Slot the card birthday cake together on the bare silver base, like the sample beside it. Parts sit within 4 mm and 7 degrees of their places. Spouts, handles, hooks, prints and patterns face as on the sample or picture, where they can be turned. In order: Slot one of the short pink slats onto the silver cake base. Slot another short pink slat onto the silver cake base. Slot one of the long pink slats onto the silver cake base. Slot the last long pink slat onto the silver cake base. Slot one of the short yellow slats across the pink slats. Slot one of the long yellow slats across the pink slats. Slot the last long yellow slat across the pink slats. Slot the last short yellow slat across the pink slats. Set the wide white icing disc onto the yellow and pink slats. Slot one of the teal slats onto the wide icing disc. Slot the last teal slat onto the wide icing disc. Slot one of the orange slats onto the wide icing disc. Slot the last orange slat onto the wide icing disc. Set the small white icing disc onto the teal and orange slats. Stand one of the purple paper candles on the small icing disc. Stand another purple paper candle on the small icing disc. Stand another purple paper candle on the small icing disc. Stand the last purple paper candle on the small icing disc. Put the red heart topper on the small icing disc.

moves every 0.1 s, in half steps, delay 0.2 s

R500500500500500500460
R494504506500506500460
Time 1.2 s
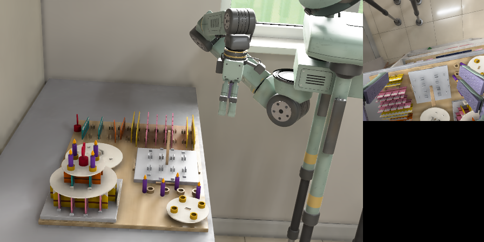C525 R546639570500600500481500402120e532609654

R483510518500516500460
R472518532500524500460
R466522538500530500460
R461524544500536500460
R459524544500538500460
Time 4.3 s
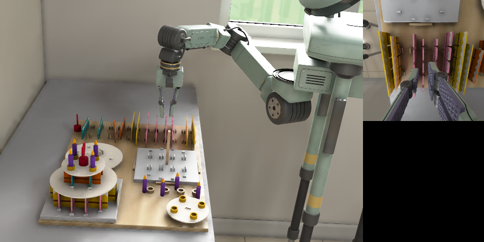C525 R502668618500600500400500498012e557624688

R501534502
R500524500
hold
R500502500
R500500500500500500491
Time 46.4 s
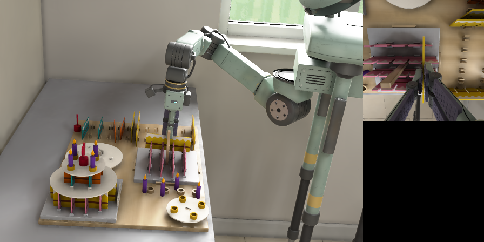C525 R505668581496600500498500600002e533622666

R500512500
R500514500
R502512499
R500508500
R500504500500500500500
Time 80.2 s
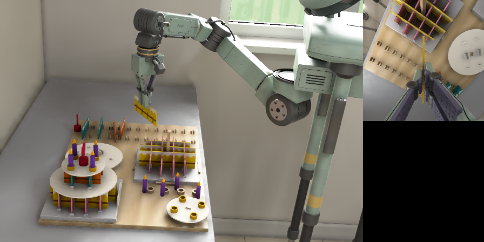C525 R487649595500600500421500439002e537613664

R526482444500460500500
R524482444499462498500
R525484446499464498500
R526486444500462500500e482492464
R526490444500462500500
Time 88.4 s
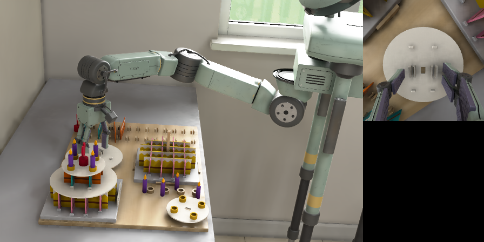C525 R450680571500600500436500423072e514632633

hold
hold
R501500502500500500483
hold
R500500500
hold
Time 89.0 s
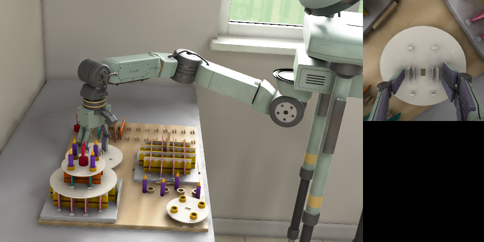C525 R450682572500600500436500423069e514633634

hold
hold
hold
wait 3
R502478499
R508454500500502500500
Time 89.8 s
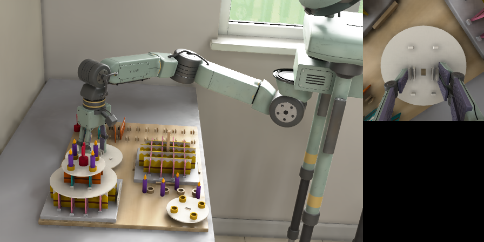C525 R450682571500600500436500423056e514633634

R525432499500510500500
R542424500500520500500
R560428498500528500500
R572438496499532498500
R576450495499534498500
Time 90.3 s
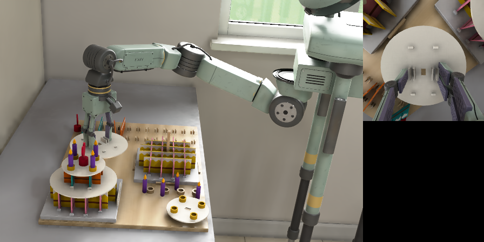C525 R457667571499600500428500430056e517624637

R579458496500536500500e529460533
R579464496500536500500e530460530
R579466496499536498500e531462526
R578468495499536498500e524474524
R578470495499536498500e513492521
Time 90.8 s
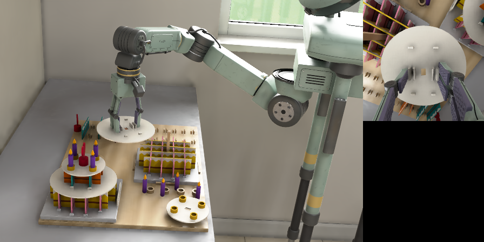C525 R475656570499600500411499454056e524615644

R579474496499536498500e515492521
R577484497499534498500e519486519
R568500496499530498500e507504517
R555516495499526498500e497518516
R533526498499516498500
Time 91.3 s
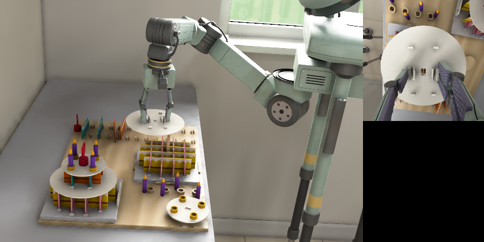C525 R498648569499600500401499488056e530610651

R516526499
R504518499499502498500
hold
R498500501
hold
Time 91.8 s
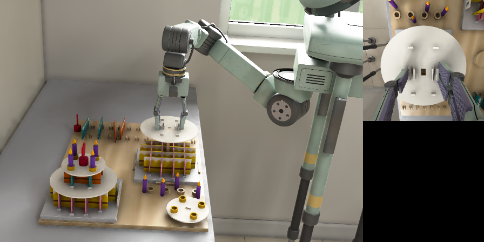C525 R505654569500600500400500498056e529613653

hold
R500500500
R500502500
R502506499
R501510497
R499510498
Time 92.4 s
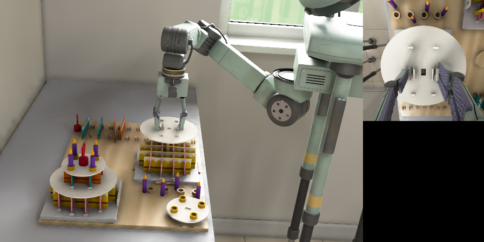C525 R505654569500600500400500498056e529613653

R500510500
R500512500
R500512500
R500512500
R500510500
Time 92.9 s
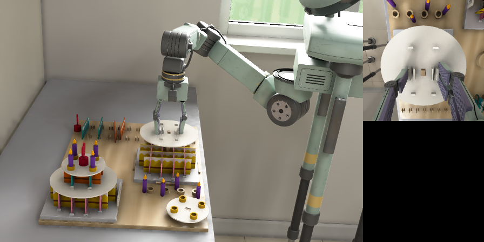C525 R505658569500600500400500498056e528615654

R500510500
R500510500
R500510500
R500510500
R500512500
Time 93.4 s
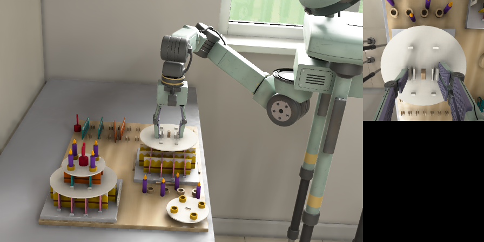C525 R505660569500600500400500498056e528616654

R500512500
R500510500
R500510500
R500510500
R500510500
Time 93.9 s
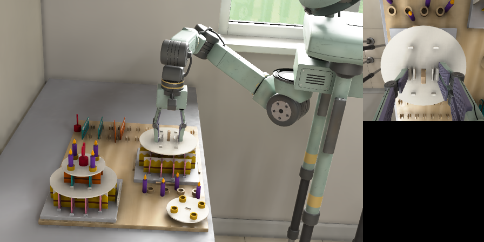C525 R505664568500600500400500498056e528617655

R500510500
R500510500
R500512500
R500512500
R500510500
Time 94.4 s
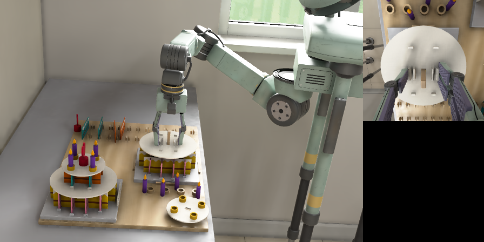C525 R505667568500600500400500498056e527618655

R500510500
R500510500
R500510500
R500510500
R501508502
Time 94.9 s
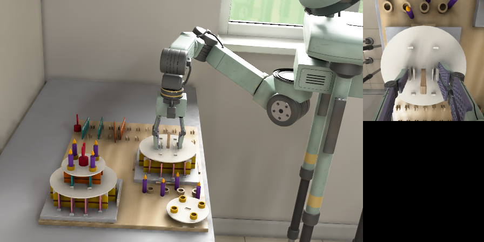C525 R505669568500600500400500498056e527619655

hold
hold
hold
R500500500
hold
hold
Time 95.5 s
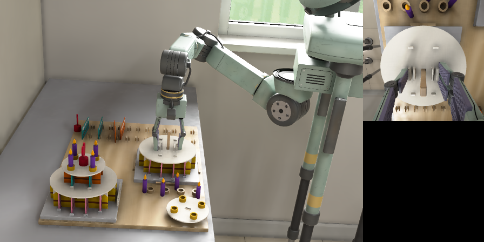C525 R504670569500600500400500498056e527620656

hold
R500500500500500500510
hold
hold
hold
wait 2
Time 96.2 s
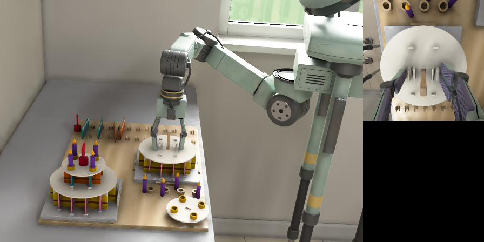C525 R505670569500600500400500498066e527620656

R500478500
R498454501
R488428510
R473418521500500500460
R450432541500500500460
R429462556500500500460
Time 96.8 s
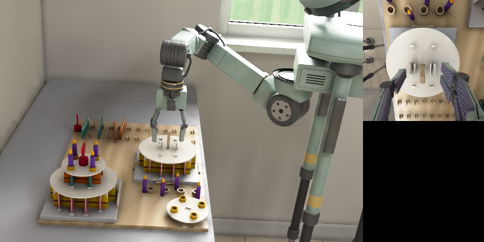C525 R503659570500600500400500498066e529615655

R419494563501500497460
R418516566502500499463
R419528563
R421534562
R419538563
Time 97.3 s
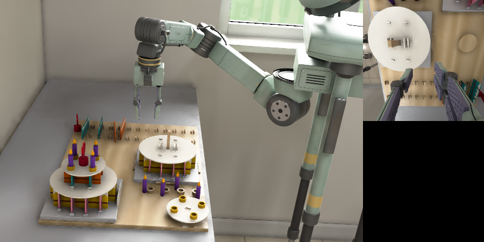C525 R483654585501600500400501498033e529619659

R419538563
R419536563
R419536563
R424536559
R434532550
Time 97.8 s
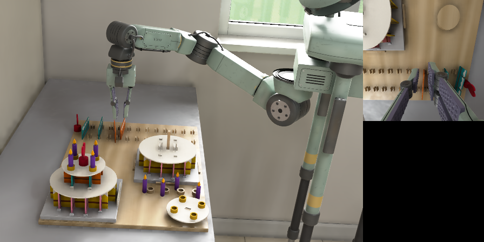C525 R462663602501600500400501498018e527626659

R451524536
R466514525
R483506512
hold
hold
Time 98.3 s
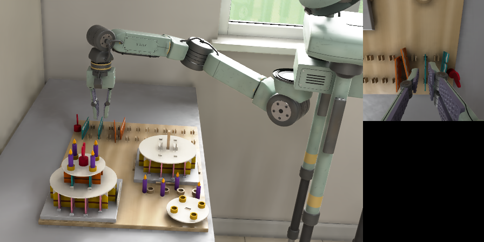C525 R448669613500600500400500498018e524629657

hold
R500518500
R502534499
R502542499
R501540497
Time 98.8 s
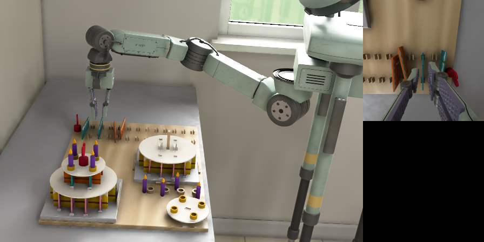C525 R448672613500600500400500498018e524631658

R499532498
R500522500
hold
hold
R500500500500500500482
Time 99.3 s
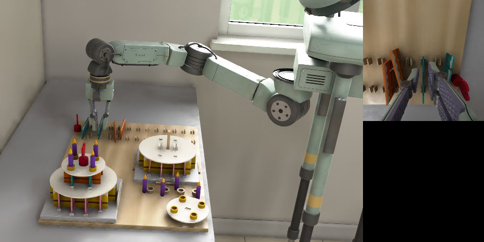C525 R448680613500600500400500498018e524634659

R500500500
hold
hold
hold
hold
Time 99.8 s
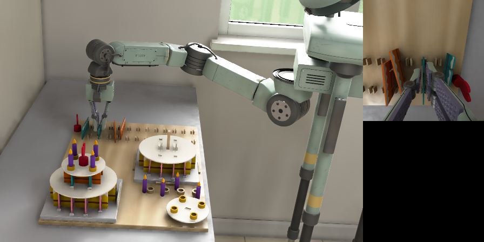C525 R448680613500600500400500498005e524634659

hold
hold
hold
hold
R500478500
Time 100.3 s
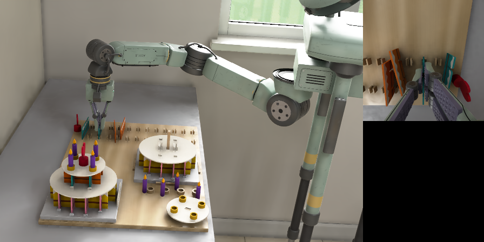C525 R448680613500600500400500498002e524634659

R505454496
R523436478
R543434457
R557444442
R568458435499500498500
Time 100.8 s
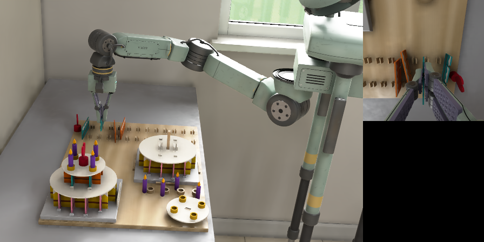C525 R453668608499600500400499498002e525628658

R571472432
R574476429
R574478429
R573482431
R574482429
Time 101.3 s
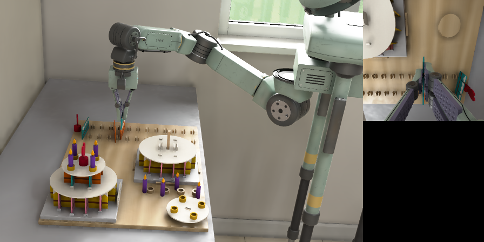C525 R472659590500600500400500498002e527621657

R574484429
R572488429
R568492435
R557500442
R546508454
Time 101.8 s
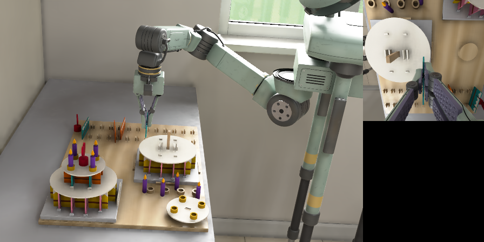C525 R492656571500600500400500498002e526616651

R532518469
R518522484
R506516494
hold
hold
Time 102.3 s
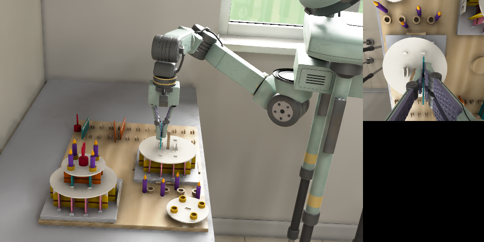C525 R499659564500600500400500498002e525616648

hold
R498502501
R499506498
R499510498
R499510498
R500510500
R500510500
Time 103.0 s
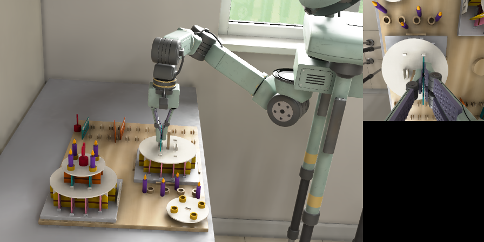C525 R499661563500600500400500498002e524617648

R500510500
R500510500
R500508500
hold
hold
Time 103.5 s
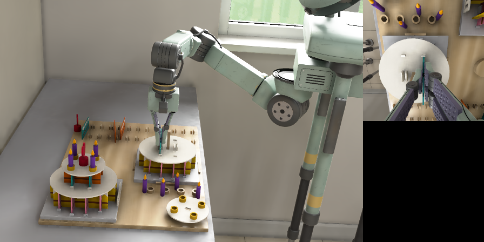C525 R499664563500600500400500498002e524618649

R502502499499500498510
R502502499499500498503
R500502500
hold
hold
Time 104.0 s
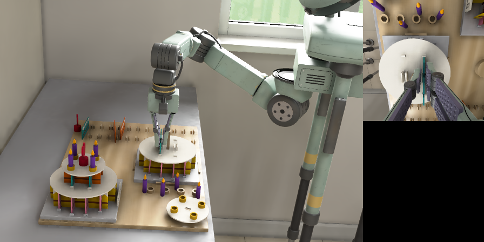C525 R499664563501600500400501498008e524618649

hold
hold
hold
hold
hold
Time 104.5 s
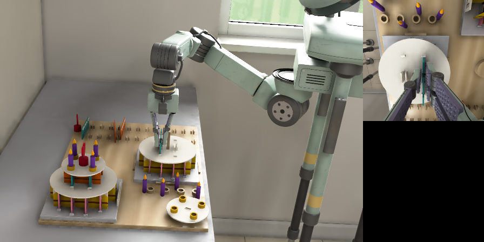C525 R499664564501600500400501498008e524618649

R500478500
R495456504
R469450520
R439462540500502500510
R422484554500504500500
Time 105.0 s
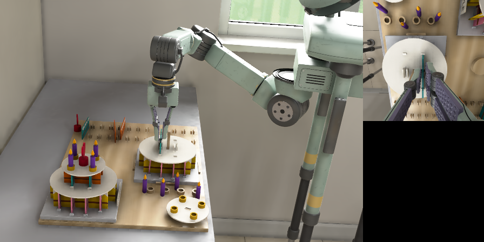C525 R496657565501600500400501498008e525616648

R415504558
R415516558501504502500
R415522558
R417526555501502502500
R417526555501502502500
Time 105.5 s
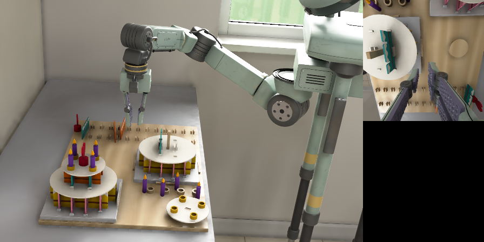C525 R474657580501600500400501501018e525619651

R415526556501504502500
R415526556
R415528556501502502500
R419526555501502502500
R422524554501504502500
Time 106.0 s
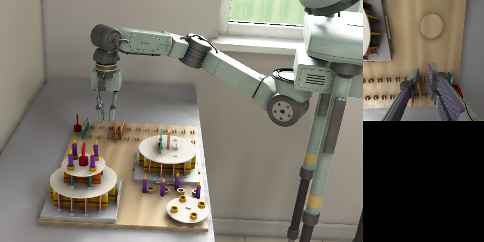C525 R454663594501600499400501503018e522624650

R430522545
R449516531
R465512521
R482504510
R494502502
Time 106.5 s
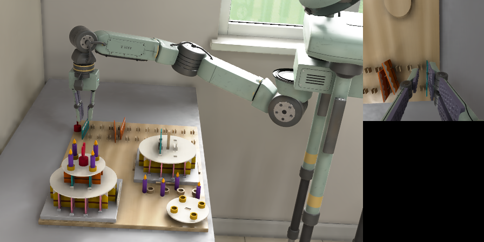C525 R436669606501600499400501505018e517629640

hold
R500500500501502502500
hold
hold
R500516500
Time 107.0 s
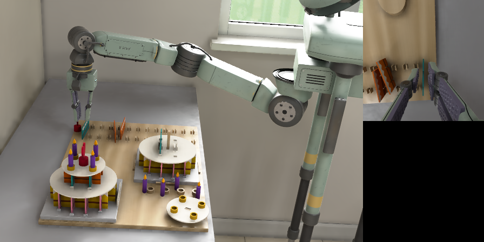C525 R435669607500600500400500506018e517629640

R501532502
R501542502
R500542500
R500532500
R500520500
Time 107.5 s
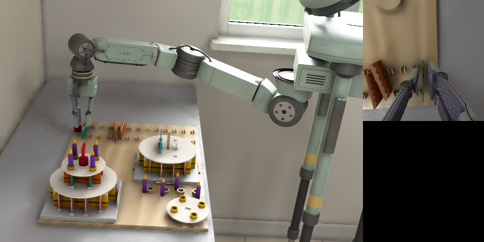C525 R435677607500600500400500506018e516633643

R500508500
hold
hold
R500500500502500499482
hold
R500500500500500500500
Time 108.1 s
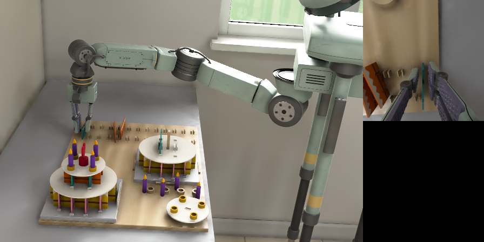C525 R435680607500600500400500506018e516634643

R500500500
hold
hold
hold
hold
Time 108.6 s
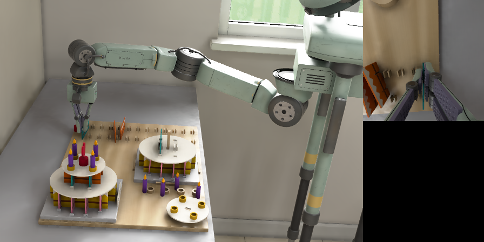C525 R435680607500600500400500506002e516634643

hold
hold
R502476499
R505452496
R524434484
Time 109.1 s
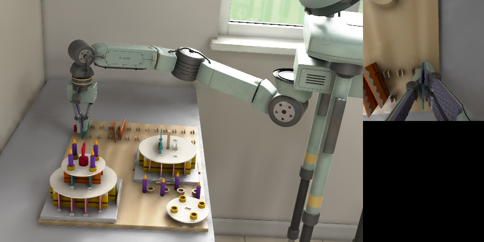C525 R435680607500600500400500506002e516634643

R547430471
R567436460500498500500
R577448453
R583458449499498498500
R584464447499496498500
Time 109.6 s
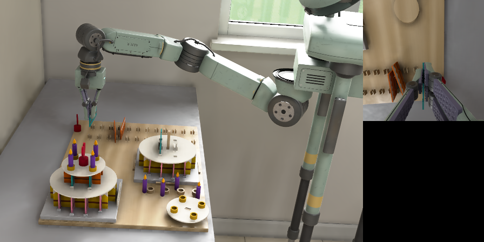C525 R446663600499600500400499505002e521624648

R584468448
R586470448499498496500
R588470445499498496500
R586470446499496498500
R584470447
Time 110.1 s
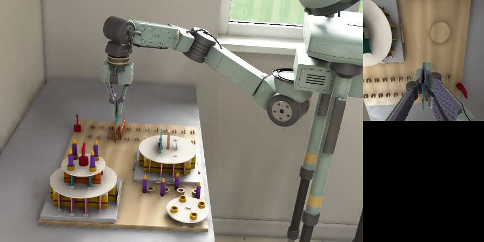C525 R469653586499600500400499503002e526617652

R588470445499498498500
R590472445499498498500
R588478445499498498500
R579488450499496498500
R575498451
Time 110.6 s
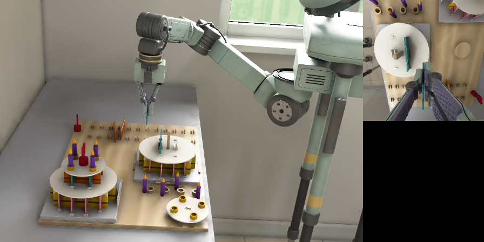C525 R493646571499600500400499500002e529610650

R561514460
R547532469
R528548483499498498500
R514558491
R503550497
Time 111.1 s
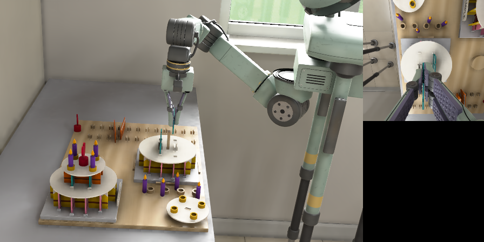C525 R509649561500600500400500499002e528609647

R500538500
R500520500
hold
hold
hold
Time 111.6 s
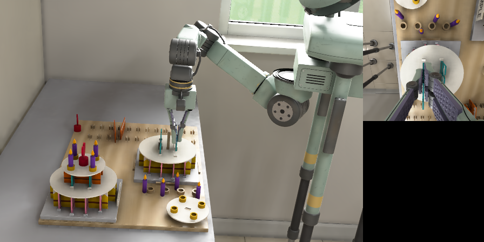C525 R510659560500600500400500498002e526613648

R500502500
R498506501
R498510501
R500510500
R502510499
R500510500e495512504
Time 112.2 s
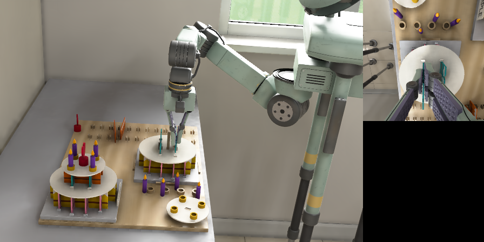C525 R510661560500600500400500498002e526613648

R500510500
R500510500
R500508500
hold
hold
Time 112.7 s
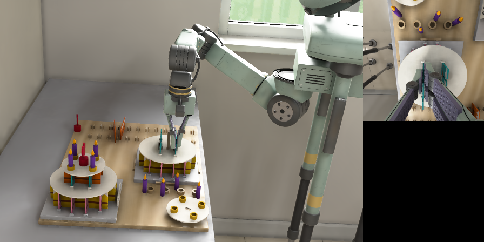C525 R510664560500600500400500498002e525615648

R500502500500500500510
R500502500500500500503
hold
hold
hold
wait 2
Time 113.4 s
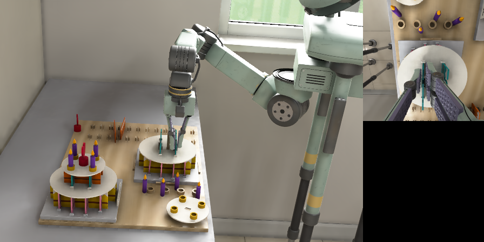C525 R510664560500600500400500498008e525615648

hold
hold
hold
R500478500
R498452501
R497424503
